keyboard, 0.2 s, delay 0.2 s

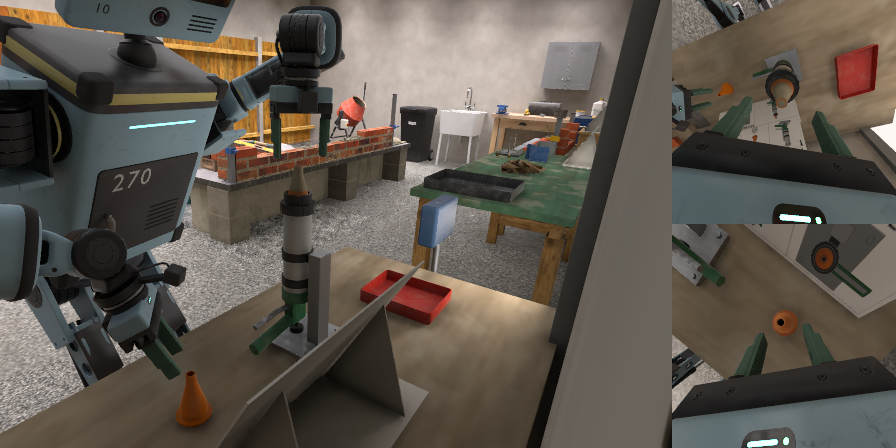R -242 429 549, 41 91 12, 29 0 -96, 50. L -64 137 813, 0 100 -1, 91 0 42, 84. Base. Camera 558, 1 33 94, 100 -4 0

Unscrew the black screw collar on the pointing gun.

L> a1 f20 w1 e2 x12
